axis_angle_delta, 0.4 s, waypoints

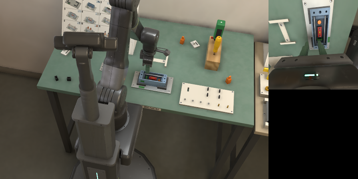R 379 -115 81, 0 0 -100, -100 0 0, 32. Base. Camera -758 -253 1432, 59 11 -80, 20 -98 2

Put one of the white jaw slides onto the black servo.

position: 2.5 -1.8 -0.3; rotation: 0.00 0.01 1.00 3.1; gripper: 2.4
base: 0.0 0.0 0.0
